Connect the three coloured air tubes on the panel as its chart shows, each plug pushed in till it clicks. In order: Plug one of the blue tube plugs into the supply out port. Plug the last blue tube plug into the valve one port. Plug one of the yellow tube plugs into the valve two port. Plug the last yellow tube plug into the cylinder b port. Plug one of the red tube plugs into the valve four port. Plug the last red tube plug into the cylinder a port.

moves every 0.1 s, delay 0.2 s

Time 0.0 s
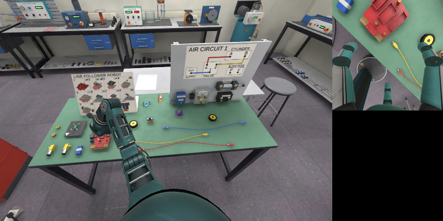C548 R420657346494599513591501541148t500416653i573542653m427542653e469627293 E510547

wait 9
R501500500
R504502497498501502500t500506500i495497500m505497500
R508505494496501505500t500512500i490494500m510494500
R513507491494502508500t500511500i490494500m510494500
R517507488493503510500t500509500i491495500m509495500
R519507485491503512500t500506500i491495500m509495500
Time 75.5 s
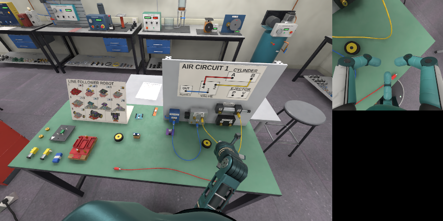C546 R572661320547585524527512404035t500475636i522513637m478513637e514651249 E541546

R477522477483499493500
R483525480484499494500
R489526485487500496500
R496524490491500499500
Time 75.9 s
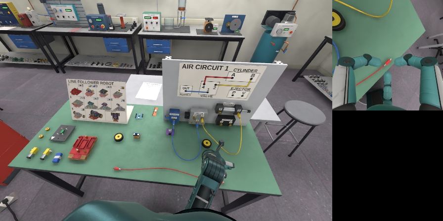C546 R561669310555583504528486405035t500475636i522513637m478513637e506653241 E541546

R500519495494501500500
R502511498
hold
hold
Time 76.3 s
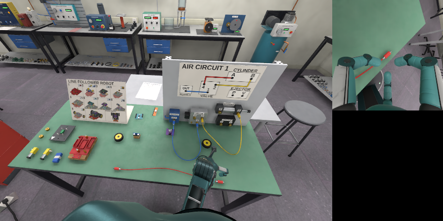C546 R559679305558581492527471408035t500475636i522513637m478513637e504653238 E541546

hold
R507509498500499500500
R515518496
R520522494
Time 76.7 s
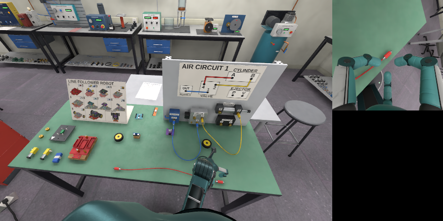C546 R559680305558581491526471408035t500475636i522513637m478513637e504653238 E541546

R519521495501499500500m501499499
R513517496t500502499i497498498m504498498
R506513498t500502501i498499500m502499500
R502508500500500500500t500504501i496498500m504498500
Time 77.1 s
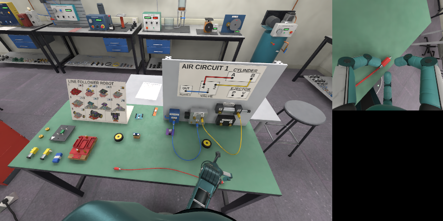C546 R567689302558581492528471408034t500475636i522513637m478513637e504653237 E541546

R501505500t500504501i496498501m504498501
R500503500t500504500i496498500m504498500
R500503500t500504500i496498500m504497500
Rt500504500i496497500m505497500
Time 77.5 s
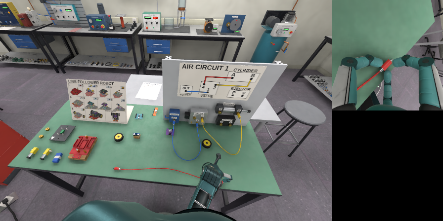C546 R568692302558581492528471408025t500479637i518510637m483510637e504653237 E541546

R500502500t500504500i496498500
Rt500504500i496497500m505497500
Rt500499500i496497500m500500499
Ri496497500m500500499
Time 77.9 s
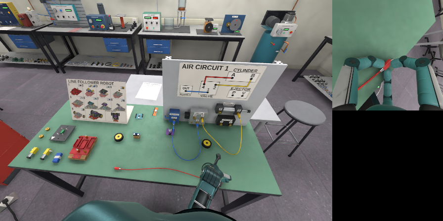C546 R568693302558581492528471408015t500484637i514508637m487508637e504653237 E541546

Ri498499500
Rt500504498i497498498m505497498
Rt500505498i496498497m506496497
hold
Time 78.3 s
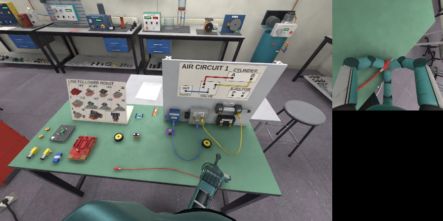C546 R568692302558581492528471408014t500483637i511506637m487508637e503653237 E541546

Rt500504498m506496496
Rt500505497m507496495
Rt500506496
Ri498499500m508495494
R503495501t500507495m509494493
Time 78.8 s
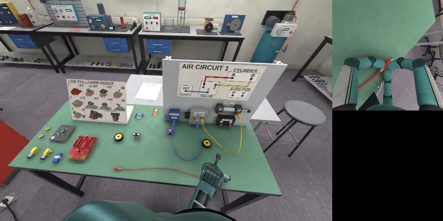C546 R568692302558581492528471408010t500484637i508505634m488507637e504653237 E541546

R507488503501500499500i497498499m510494493
R513477505502500497500i498499500m509494493
R517469506502499496500t500506496i500500501m508495494
R521462509501494494500i501501502m508495494
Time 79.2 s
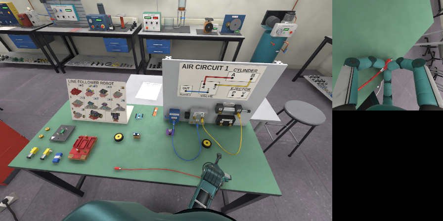C546 R569690303559581492528471408010t500484637i508504634m487507637e504653237 E541546

R522460513499488491500m508494494
R521462517498484491500
R518466521497483491500m508494493
R512475529497482493500
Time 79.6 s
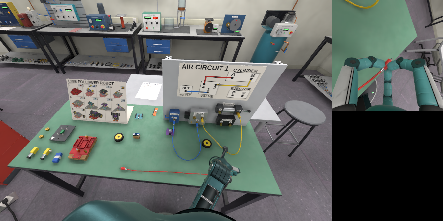C546 R577676307566575499533470411010t500484637i508504634m487507637e508652243 E541546

R504486534496481494500m508494493
R494494535496481495500m508494493
R485498534496481496500m508494493
R478500530496481496500m508494493
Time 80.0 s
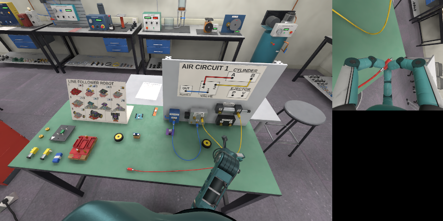C546 R583665318572568513551461423010t500484637i508505635m488507637e515651251 E541546

R474501527497480496500t500506495m508493492
R471500524497480496500m508493493
R470500522497481496500t500507495i500500501m509493492
R469500521498481495500m508493492
